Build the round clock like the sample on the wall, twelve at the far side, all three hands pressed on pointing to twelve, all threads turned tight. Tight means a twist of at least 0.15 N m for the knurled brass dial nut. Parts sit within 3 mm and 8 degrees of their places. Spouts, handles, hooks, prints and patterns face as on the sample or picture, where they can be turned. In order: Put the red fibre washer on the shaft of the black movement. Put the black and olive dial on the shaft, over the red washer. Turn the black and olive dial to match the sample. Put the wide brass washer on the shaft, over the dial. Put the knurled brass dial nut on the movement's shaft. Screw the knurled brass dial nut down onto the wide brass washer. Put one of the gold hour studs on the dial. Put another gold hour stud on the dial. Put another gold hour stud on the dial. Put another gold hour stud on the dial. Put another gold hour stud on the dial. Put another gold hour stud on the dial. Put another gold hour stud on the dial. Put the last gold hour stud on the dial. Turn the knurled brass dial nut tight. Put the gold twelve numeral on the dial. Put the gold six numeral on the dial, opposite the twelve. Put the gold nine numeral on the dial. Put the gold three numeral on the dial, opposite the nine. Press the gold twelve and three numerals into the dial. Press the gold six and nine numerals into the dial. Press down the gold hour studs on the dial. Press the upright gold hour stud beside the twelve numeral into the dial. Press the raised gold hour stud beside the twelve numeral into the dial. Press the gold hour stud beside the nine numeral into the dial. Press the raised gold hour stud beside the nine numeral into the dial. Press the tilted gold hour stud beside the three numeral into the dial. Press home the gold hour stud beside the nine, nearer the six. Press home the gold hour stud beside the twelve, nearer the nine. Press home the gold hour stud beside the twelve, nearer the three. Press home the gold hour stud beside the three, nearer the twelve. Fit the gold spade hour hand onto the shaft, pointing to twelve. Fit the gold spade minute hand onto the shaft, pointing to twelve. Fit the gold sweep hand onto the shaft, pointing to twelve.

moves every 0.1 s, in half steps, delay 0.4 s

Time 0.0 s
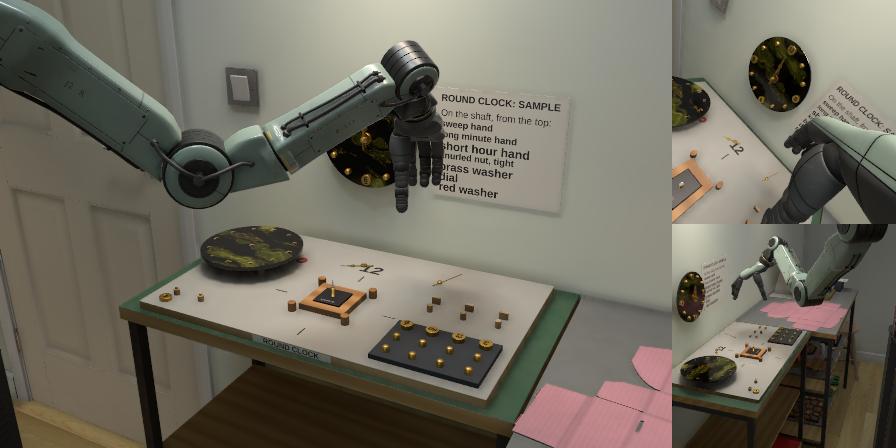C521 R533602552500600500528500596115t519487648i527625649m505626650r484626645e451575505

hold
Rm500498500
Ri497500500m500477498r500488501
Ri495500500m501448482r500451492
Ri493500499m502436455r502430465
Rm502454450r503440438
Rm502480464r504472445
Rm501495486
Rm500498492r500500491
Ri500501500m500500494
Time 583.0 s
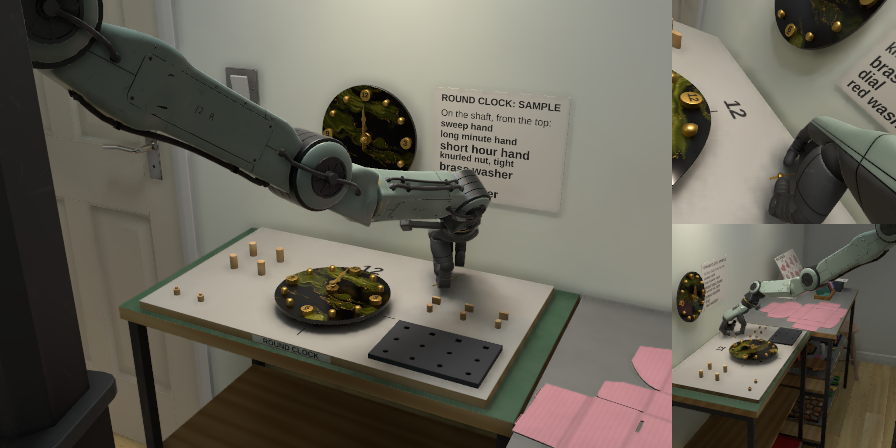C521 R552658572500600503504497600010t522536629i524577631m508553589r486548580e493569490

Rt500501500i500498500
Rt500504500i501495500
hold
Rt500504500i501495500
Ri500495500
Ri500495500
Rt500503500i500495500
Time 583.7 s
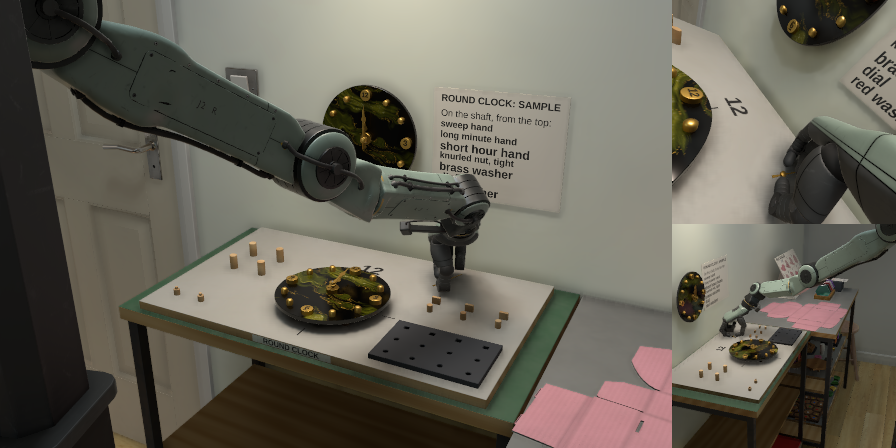C521 R552658572500600503504497600006t522538629i524574631m508553589r486548580e493568491

Rt500504500i501495500
Rt500504500i501495500
Rt500504500
Rt500501499i500499499r500500499
Rt500503498i500497498m500500496r500500497
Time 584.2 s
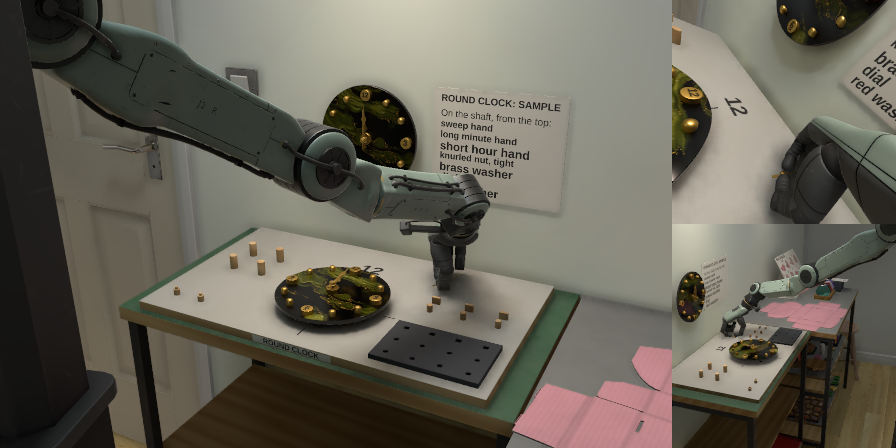C521 R552658572500600504504496600000t522541629i525567631m508553589r486548580e493568491

Rr500500496
R498500499t501504498i501495498m500500496r500500496
R499494497m500500496r500500496
R500488500
R502480501m500500496r500501497
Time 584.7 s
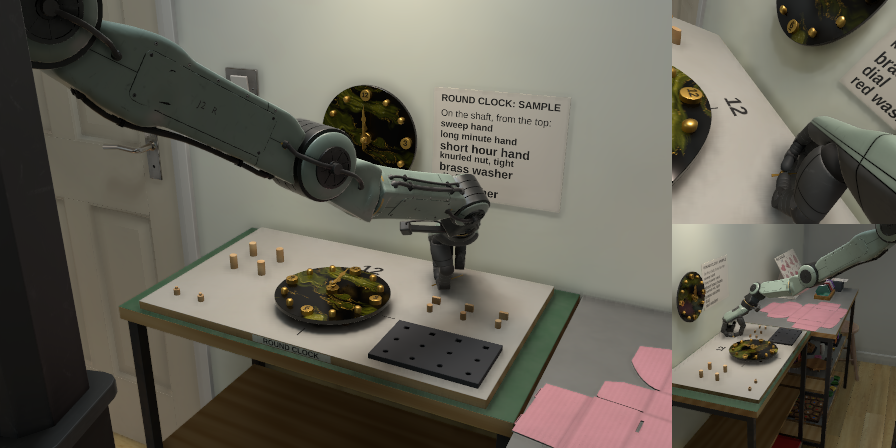C521 R552658572500600504504496600000t522543629i525566631m508553586r486548577e493568491

R500476500
R498478499t500505498m500500496r500501497
R500484500
Rm500500497r500501497
Rm500501497
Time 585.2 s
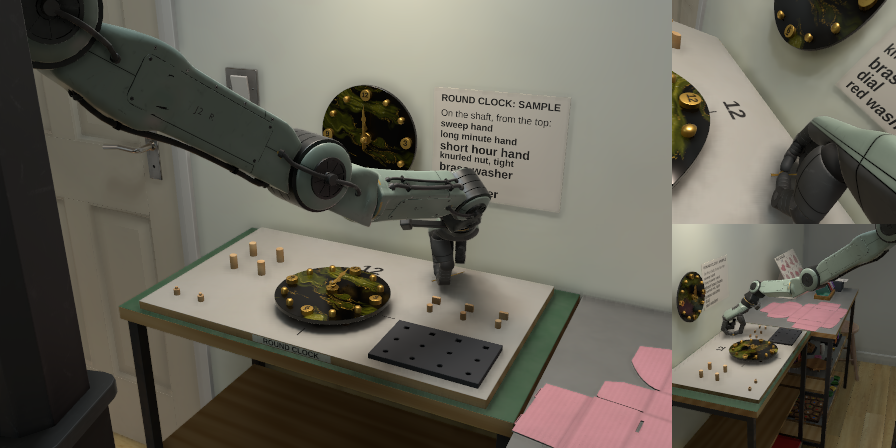C521 R552655572500600503504497600000t523543629i525565631m508553581r486549572e491573489

hold
R500496500r500502499
R500480500500498500500
R496462500500494500500
R482452494500490500500
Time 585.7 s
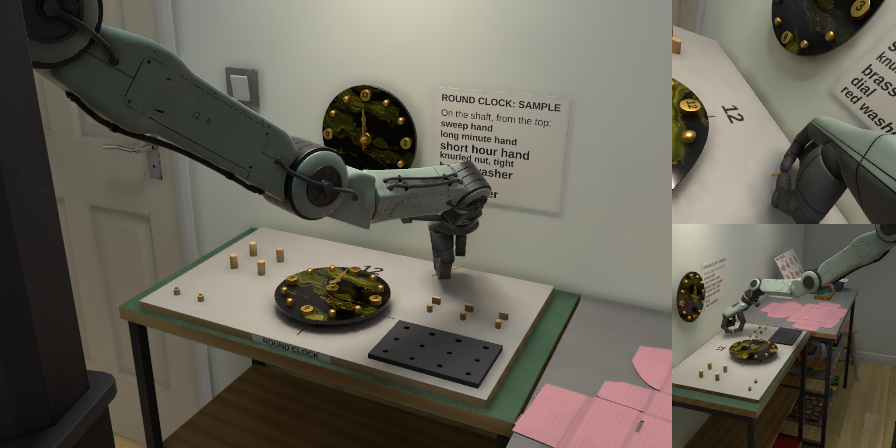C521 R552653572500600503504497600000t522543629i525565631m508554576r486550569e490574488

R468450488500488500500
R446464482499484502500
R424484476499480502500
R411498471499478502500
R407502469499478502500
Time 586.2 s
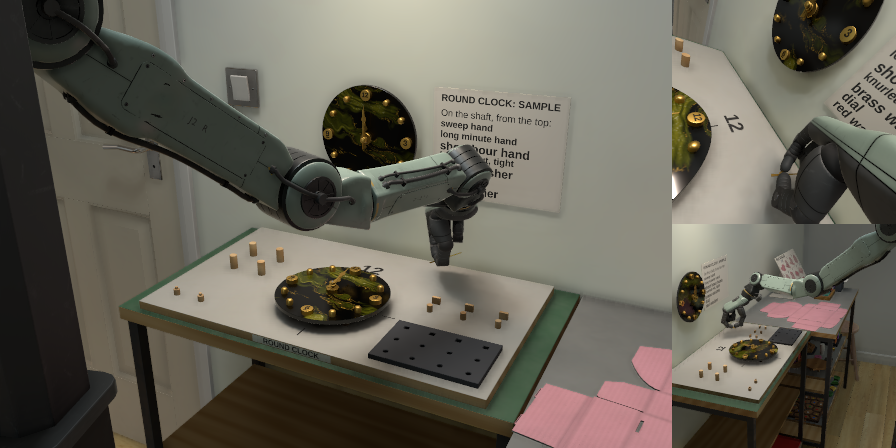C521 R547642570501600504496496600000t522543629i525565631m508554576r486552568e486579485

R409502470499478502500
R409502470499478502500
R408502471499478502500
R408502471499476502500
R414504473499478502500
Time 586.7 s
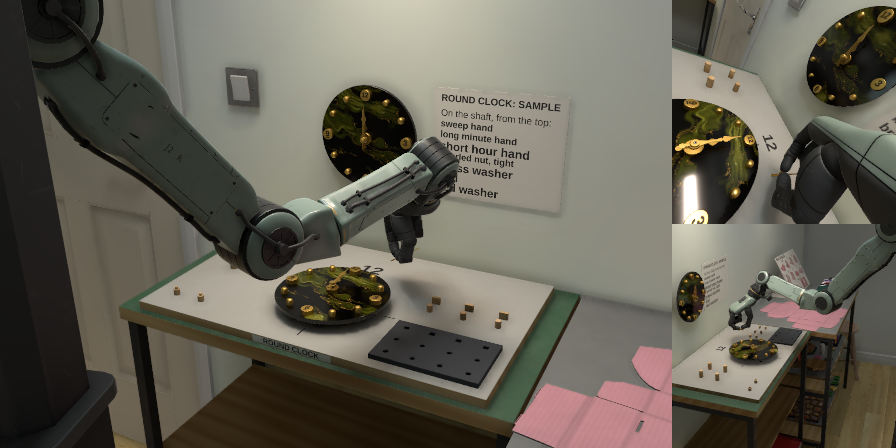C521 R523641562500600504477497597000t522543629i525565631m508554576r486552568e472594477

R426506475499482502500
R449512484499486502500
R475518492
R492516498498496503500
R497508501
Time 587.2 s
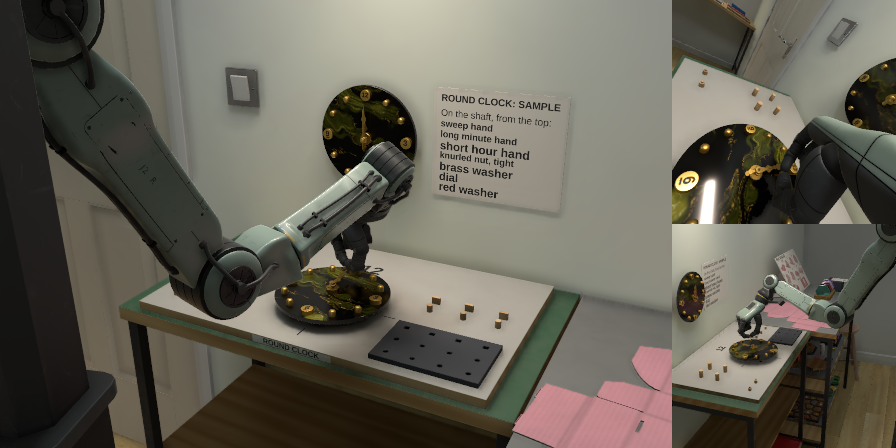C521 R502641555500600503460497592000t522543629i525565631m508554576r486552568e459603469

hold
hold
hold
R501504498
R504508498500498500500
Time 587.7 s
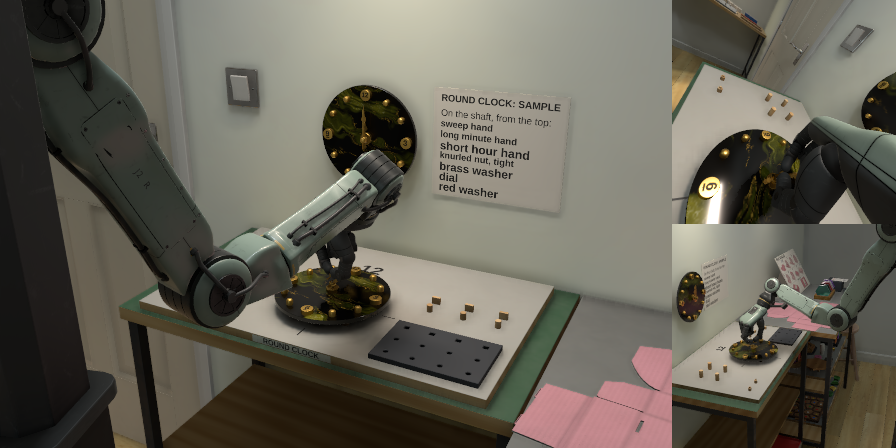C521 R499644554499600503457497590000t522543629i525565631m508554576r486552568e457603468

R501508498
R500506500
hold
R500504500
hold
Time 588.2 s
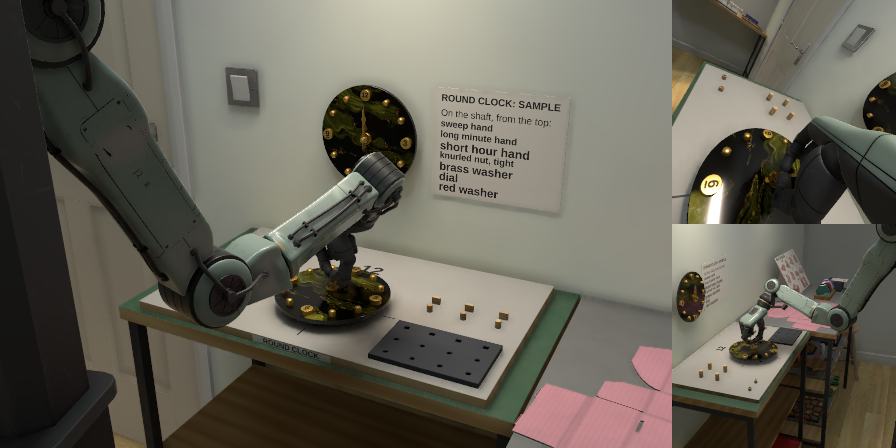C521 R499645554498600503456497590000t522543629i525565631m508554576r486552568e458603468

R500502500
hold
R501500498
R499500497
R498500499
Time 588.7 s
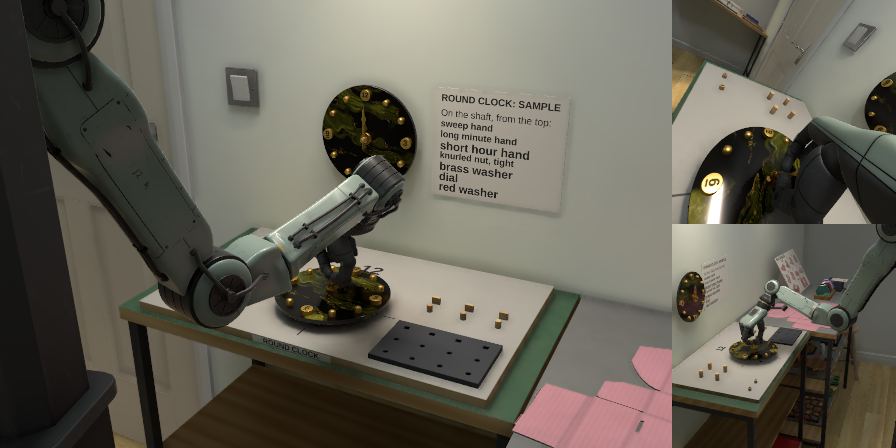C521 R499646554498600503456497590000t522543629i525565631m508554576r486552568e458603468

Rt502504499i501495497
R499500502
hold
R500502500
hold
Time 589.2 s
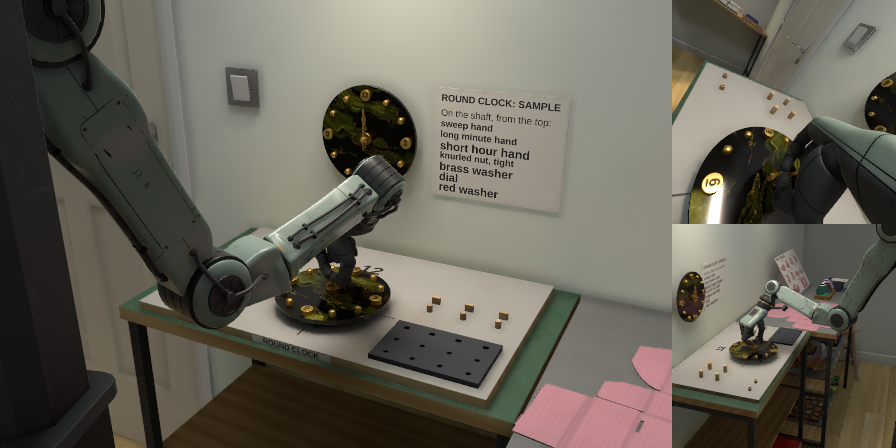C521 R499646554499600503456497590000t522543629i525566631m508554576r486552568e457604468

hold
hold
R500500500500490500500
R500500500500482500500
R500500500500478500500
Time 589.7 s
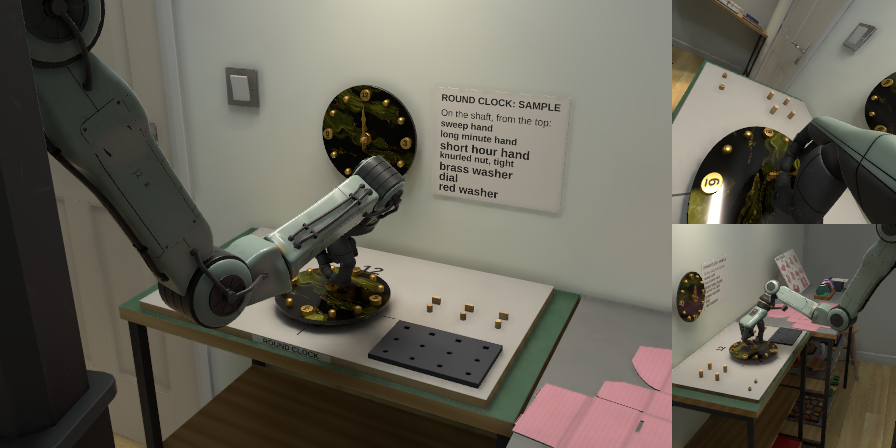C521 R499646554499600503456497590000t523543629i525565631m508554576r486552568e458603468

R500500500500480500500
R500500500502488501500
hold
hold
R500500500500498500500
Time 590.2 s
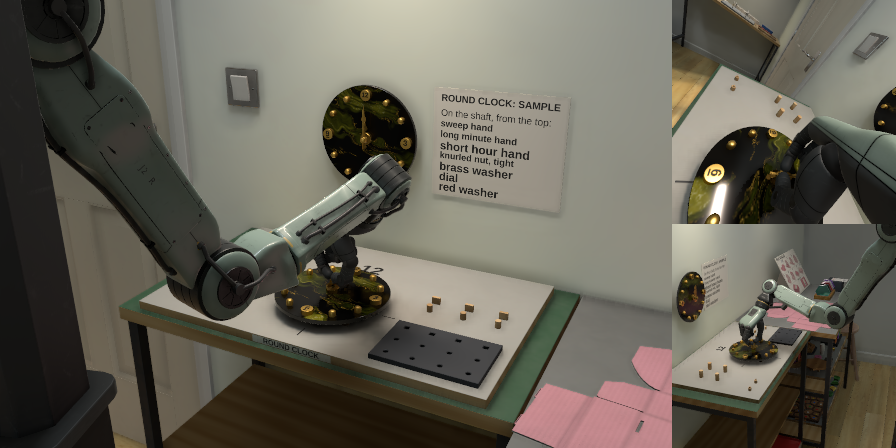C521 R499646554498600502443497582000t523543629i525565631m508554576r486552568e461601471

R500502500
R498504499
hold
hold
R500504500
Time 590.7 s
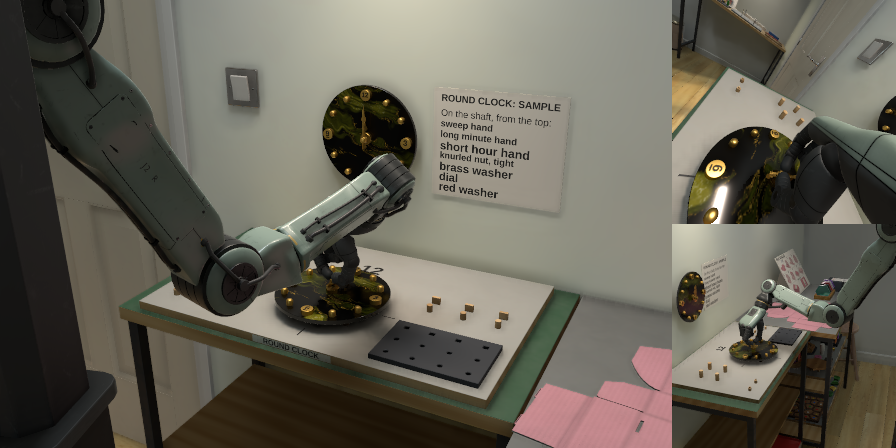C521 R499646554498600503441496580000t523543629i525565631m508554576r486552568e462601472

R500504500498502499500
R500506500
hold
hold
R500506500
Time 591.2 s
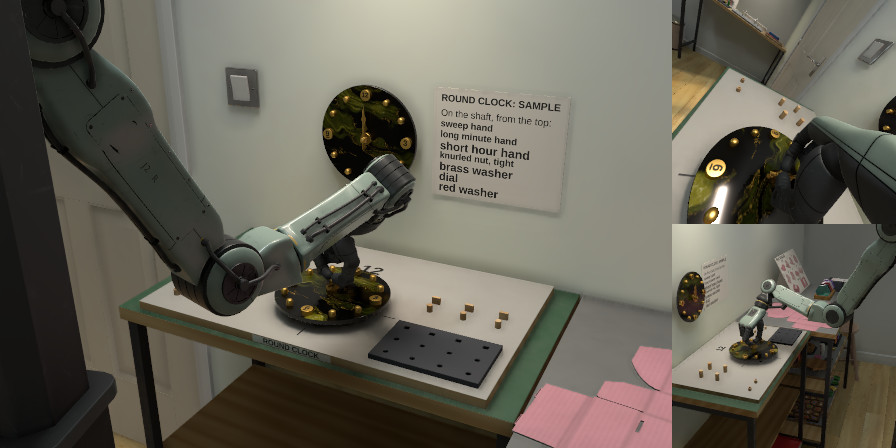C521 R499646554498600503441497581000t523543629i525565631m508554576r486552568e461601472

R500508500
hold
R500508500
hold
hold
hold
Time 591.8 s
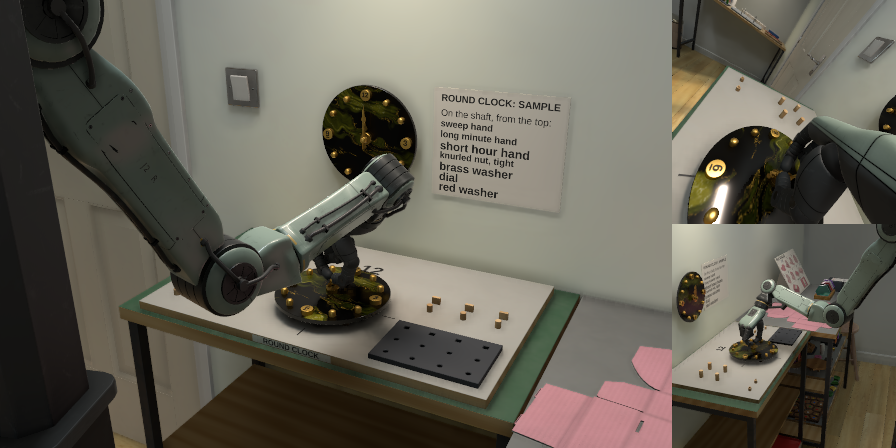C521 R499647554498600502441497581000t523543629i525566631m508554576r486552568e461601472

R499508502
hold
R500508500
R501508498
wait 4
Rt500506498i501492496
R498510499t500508497i501491495
R498512499i501490495
hold
hold
R500514500
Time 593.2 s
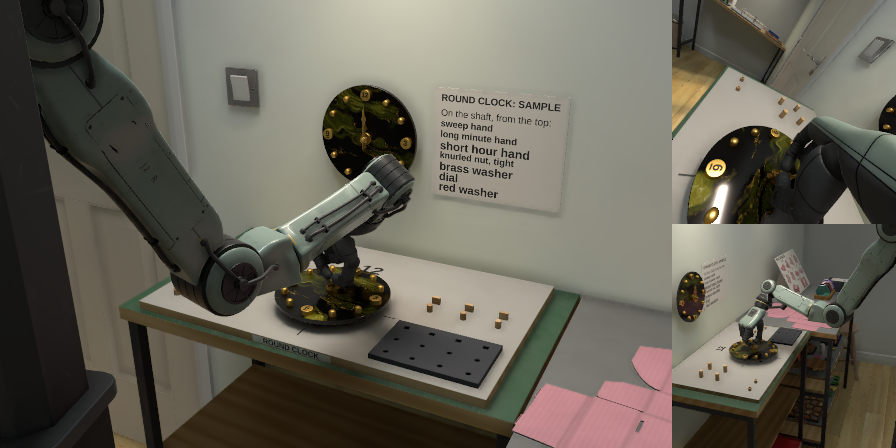C521 R499647554498600502441497581000t523543629i525566631m508554576r486552568e461601472

hold
R500514500500500500500
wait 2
R500506500t500504498i501495497
R500500500t500499500i500499500
R500498500i500501500
Rt500499500
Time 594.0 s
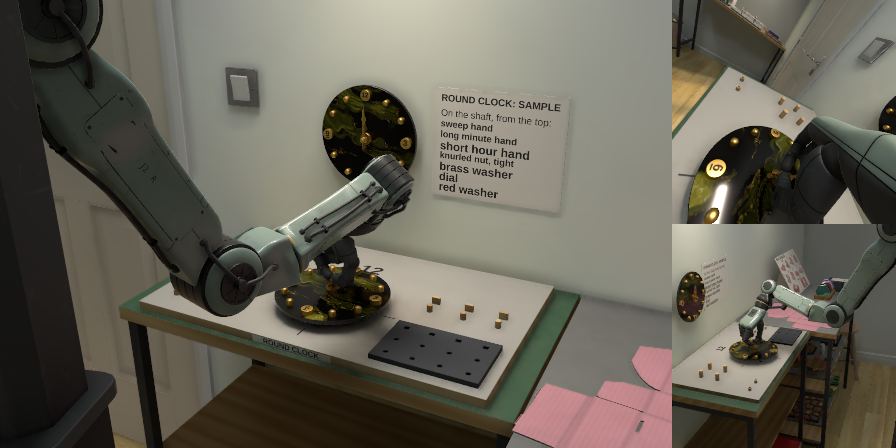C521 R499647554498600503441497581000t523543628i525566631m508554576r486552568e461601472

R500496500t500499500i500502500
R500492500t500497500i499504500m500499503r500499502
R500484500t500494500i499508500m500499507r500498506
R500480500t500493500i499509500m500500507r500499506
R500476500t499496500i499506500m500500507r500499507
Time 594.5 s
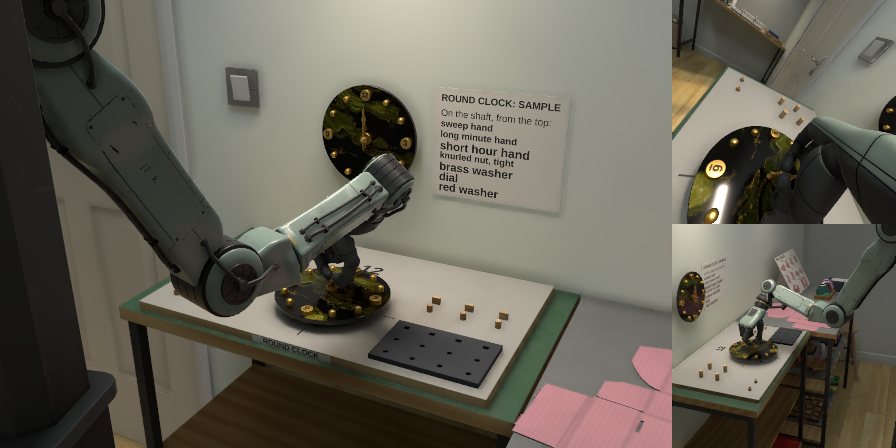C521 R499646554498600503441497581000t523542628i525567631m508554576r486552568e461601472

R500474500t500499500m500500506r500499506
R500484500m500499506r500498505
hold
hold
R506482510500498500500t500498500i500502499
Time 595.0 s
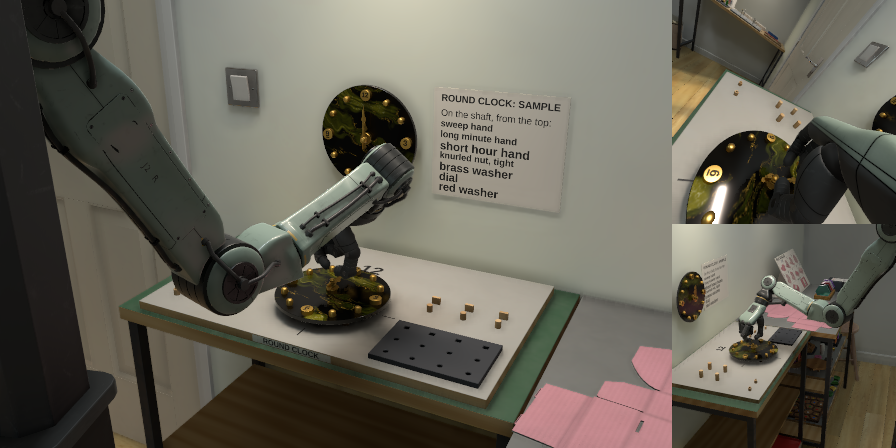C521 R499641554498600503441497581010t522536628i523576631m508553586r486550577e462601472

R511464520500496500500t500495500i500505499
R522454541498494499500t500492501i499508500
R532452560497492498500t499490501i498510500
R534454564497492498500t499489504i498511504
R529460554498494499500t496489509i498509508
